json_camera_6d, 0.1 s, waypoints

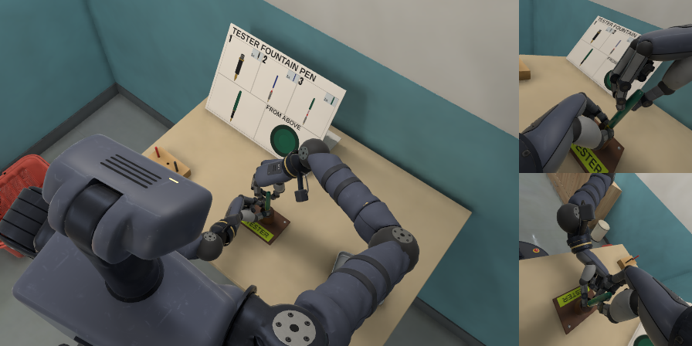R 24 61 1303, 1 53 85, -99 -11 8, 8, tips 14 35 124, 24 60 126, 6 56 124, -10 41 61, -22 40 55. L 16 101 1364, 84 7 54, 26 82 -51, 0, tips 15 -36 124, 16 -55 126, 7 -45 63, -10 -44 55, -22 -42 51. Base. Camera 1274, 0 -53 -85
{"right": {"position": [0.024, 0.061, 1.303], "rotation": [-0.134, 0.838, -0.528, -0.991, -0.107, 0.082], "gripper": 0.008, "thumb": [0.014, 0.035, 0.124], "index": [0.024, 0.060, 0.126], "middle": [0.006, 0.056, 0.124], "ring": [-0.010, 0.041, 0.061], "little": [-0.022, 0.040, 0.055]}, "left": {"position": [0.016, 0.101, 1.364], "rotation": [0.478, -0.569, -0.669, 0.263, 0.820, -0.509], "gripper": 0.000, "thumb": [0.015, -0.036, 0.124], "index": [0.016, -0.055, 0.126], "middle": [0.007, -0.045, 0.063], "ring": [-0.010, -0.044, 0.055], "little": [-0.022, -0.042, 0.051]}, "base": [0.000, 0.000, 0.000]}

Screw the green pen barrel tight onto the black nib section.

{"right": {"position": [0.023, 0.062, 1.302], "rotation": [-0.473, 0.750, -0.463, -0.881, -0.396, 0.258], "gripper": 0.000, "thumb": [0.017, 0.041, 0.123], "index": [0.024, 0.056, 0.125], "middle": [0.006, 0.056, 0.124], "ring": [-0.010, 0.041, 0.063], "little": [-0.021, 0.040, 0.055]}, "left": {"position": [0.015, 0.101, 1.364], "rotation": [0.486, -0.569, -0.663, 0.260, 0.819, -0.512], "gripper": 0.000, "thumb": [0.020, -0.057, 0.116], "index": [0.020, -0.032, 0.115], "middle": [0.007, -0.045, 0.062], "ring": [-0.011, -0.044, 0.056], "little": [-0.021, -0.042, 0.051]}, "base": [0.000, 0.000, 0.000]}
